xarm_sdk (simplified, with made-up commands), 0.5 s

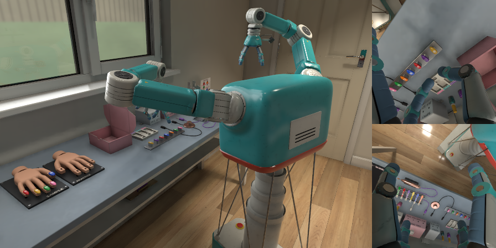R 330 -186 371, 0 0 -100, 0 100 0, 126, tips 0 -73 123, 72 0 123, 0 72 123, -72 0 123. L 408 341 161, 13 5 -99, -33 94 0, 13, tips 0 17 120, 96 0 108, 0 -9 119, -96 0 109. Base. Camera -557 834 560, 76 -53 -37, -57 -82 0
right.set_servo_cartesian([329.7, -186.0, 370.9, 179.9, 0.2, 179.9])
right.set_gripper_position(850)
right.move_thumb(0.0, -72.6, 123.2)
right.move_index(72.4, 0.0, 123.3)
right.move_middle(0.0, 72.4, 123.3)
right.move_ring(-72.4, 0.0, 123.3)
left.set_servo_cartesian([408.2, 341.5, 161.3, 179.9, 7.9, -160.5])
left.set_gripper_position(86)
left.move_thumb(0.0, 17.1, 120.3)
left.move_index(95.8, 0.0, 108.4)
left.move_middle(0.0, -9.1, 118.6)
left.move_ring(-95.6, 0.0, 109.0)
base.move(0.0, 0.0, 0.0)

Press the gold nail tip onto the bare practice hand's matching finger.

right.set_servo_cartesian([329.8, -185.9, 370.9, 179.9, 0.2, 179.9])
left.set_servo_cartesian([417.1, 343.7, 113.7, 180.0, 7.9, -160.5])
left.set_gripper_position(138)
left.move_thumb(0.0, 17.5, 123.0)
left.move_index(96.2, 0.0, 108.9)
left.move_middle(0.0, -17.4, 122.8)
left.move_ring(-96.3, 0.0, 108.4)
base.move(0.1, 0.0, 0.0)
